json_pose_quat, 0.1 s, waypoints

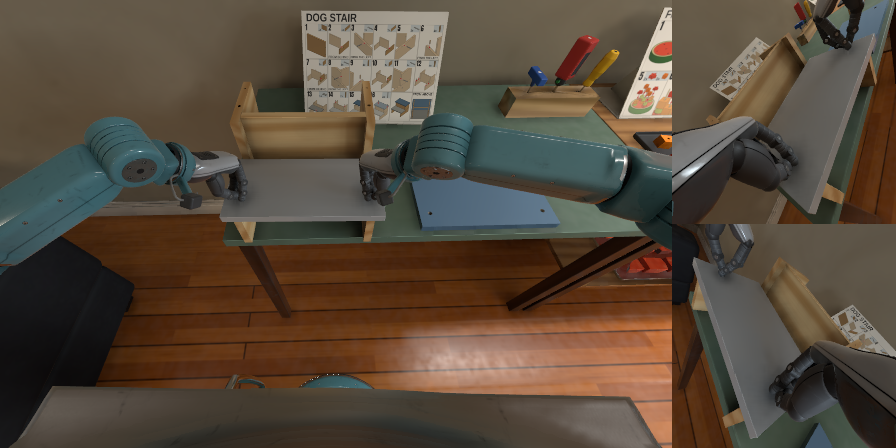R 499 -68 935, 0 0 -100, 86 51 0, 0, tips 11 43 120, 24 48 125, 4 51 126. L 490 217 934, 1 0 -100, -89 45 -1, 0, tips 14 -51 118, 26 -54 125, 3 -47 125. Base. Camera 132 1 1371, 56 1 -83, 2 -100 0
{"right": {"position": [0.499, -0.068, 0.935], "rotation": [0.002, 0.497, 0.868, 0.000], "gripper": 0.000, "thumb": [0.011, 0.043, 0.120], "index": [0.024, 0.048, 0.125], "middle": [0.004, 0.051, 0.126]}, "left": {"position": [0.490, 0.217, 0.934], "rotation": [0.003, -0.522, 0.853, -0.002], "gripper": 0.000, "thumb": [0.014, -0.051, 0.118], "index": [0.026, -0.054, 0.125], "middle": [0.003, -0.047, 0.125]}, "base": [0.000, 0.000, 0.000]}

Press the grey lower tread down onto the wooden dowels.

{"right": {"position": [0.499, -0.068, 0.929], "thumb": [0.014, 0.073, 0.103], "index": [0.020, 0.028, 0.114], "middle": [0.005, 0.039, 0.118]}, "left": {"position": [0.490, 0.217, 0.928], "thumb": [0.009, -0.041, 0.122], "index": [0.026, -0.053, 0.125], "middle": [0.002, -0.050, 0.126]}}
